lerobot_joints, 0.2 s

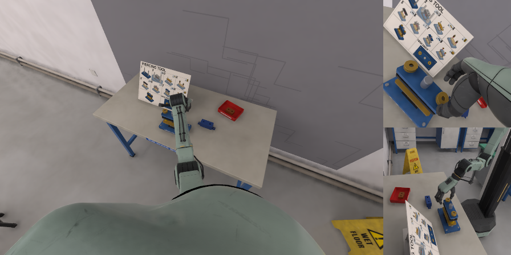R joints -38 30 78 -13 -73 21, 639 409 962, 0 0 -100, 95 30 0, 68, tips 17 9 148, 30 95 150, 8 96 150, -13 48 80. Torso joints 742. Base. Camera 94 35 1713, 51 29 -81, 49 -87 0
{"j1.pos": -38.4, "j2.pos": 29.5, "j3.pos": 78.5, "j4.pos": -13.0, "j5.pos": -73.2, "j6.pos": 20.7, "grip.pos": 59, "thumb_x.pos": 16.8, "thumb_y.pos": 8.9, "thumb_z.pos": 148.3, "index_x.pos": 30.4, "index_y.pos": 95.5, "index_z.pos": 149.6, "middle_x.pos": 8.4, "middle_y.pos": 96.1, "middle_z.pos": 149.6, "ring_x.pos": -13.3, "ring_y.pos": 48.4, "ring_z.pos": 79.8, "t1.pos": 742.0, "forward.pos": 0.0, "left.pos": 0.0, "turn_left.pos": 0.0}

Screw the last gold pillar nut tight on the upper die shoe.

{"j1.pos": -38.3, "j2.pos": 29.7, "j3.pos": 78.1, "j4.pos": -12.9, "j5.pos": -73.0, "j6.pos": 20.7, "grip.pos": 45, "thumb_x.pos": 20.0, "thumb_y.pos": 17.8, "thumb_z.pos": 148.3, "index_x.pos": 30.4, "index_y.pos": 95.5, "index_z.pos": 149.6, "middle_x.pos": 8.4, "middle_y.pos": 96.1, "middle_z.pos": 149.5, "ring_x.pos": -13.2, "ring_y.pos": 48.4, "ring_z.pos": 79.4, "t1.pos": 742.0, "forward.pos": 0.0, "left.pos": 0.0, "turn_left.pos": 0.0}
